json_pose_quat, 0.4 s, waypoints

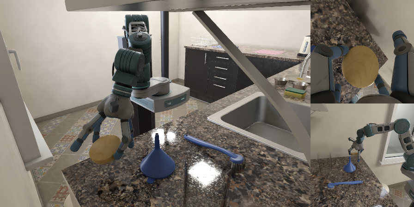R 447 -531 97, 6 -44 -90, -99 -13 0, 95, tips 0 -56 158, 101 0 154, 0 57 157, -101 0 154. Camera 927 -721 450, -71 57 -40, 63 77 -3
{"arm": {"position": [0.447, -0.531, 0.097], "rotation": [0.149, 0.732, -0.642, 0.172], "gripper": 0.095, "thumb": [0.000, -0.056, 0.158], "index": [0.101, 0.000, 0.154], "middle": [0.000, 0.057, 0.157], "ring": [-0.101, 0.000, 0.154]}}

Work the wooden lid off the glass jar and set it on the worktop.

{"arm": {"position": [0.436, -0.543, 0.052], "rotation": [0.078, 0.732, -0.671, 0.086], "gripper": 0.079, "thumb": [0.000, -0.050, 0.157], "middle": [0.000, 0.047, 0.156]}}
